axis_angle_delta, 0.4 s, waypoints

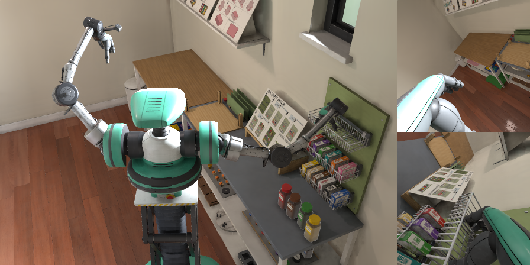R 212 -788 482, 17 -40 -90, 92 38 0, 79, tips 15 3 125, 21 98 126, 4 96 126, -13 92 122, -28 94 107. L 394 268 792, 0 0 -100, -100 0 0, 96, tips 15 12 123, 21 -106 124, 4 -106 125, -13 -107 122, -28 -104 102. Base. Camera -1250 -210 1543, 80 3 -60, 1 -100 -4

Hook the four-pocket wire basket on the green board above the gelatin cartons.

right position: -0.1 -0.1 -0.2; rotation: -0.19 0.94 0.29 0.7; gripper: 9.6; thumb: 0.0 -1.4 -0.1; index: 0.0 0.9 -0.2; middle: 0.0 1.0 0.0; ring: 0.0 1.2 0.0; little: 0.0 0.9 -0.4
left position: -0.1 -0.1 0.1; rotation: -0.11 -0.99 0.04 0.1
base: 0.0 0.0 0.0
